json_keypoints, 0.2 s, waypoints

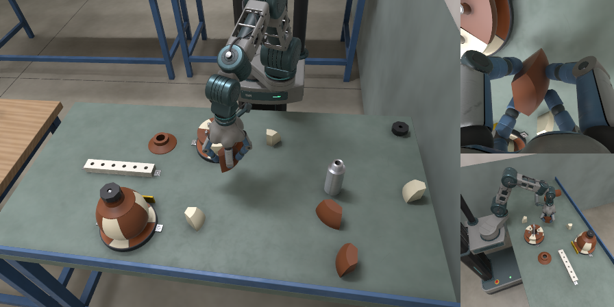R 546 -25 961, -1 -3 -100, 97 23 -2, 48, tips 0 -40 156, 28 0 157, 0 27 156, -39 0 157. Base. Camera 1253 166 1785, -65 -17 -74, -16 98 -9
{"arm": {"points": [546.8, -21.6, 1080.6, 512.5, -32.9, 961.2, 578.9, -17.3, 960.1], "thumb": [0.0, -39.8, 156.4], "index": [27.7, 0.0, 156.9], "middle": [0.0, 27.5, 156.4], "ring": [-39.1, 0.0, 157.1]}, "base": [0.0, 0.0, 0.000]}

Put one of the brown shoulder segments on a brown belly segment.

{"arm": {"points": [499.1, -18.0, 1104.5, 471.3, -27.7, 985.2, 522.9, -14.6, 984.0], "thumb": [0.0, -26.3, 152.6], "index": [6.7, 0.0, 146.9], "middle": [0.0, 8.1, 147.3], "ring": [-15.4, 0.0, 148.6]}}
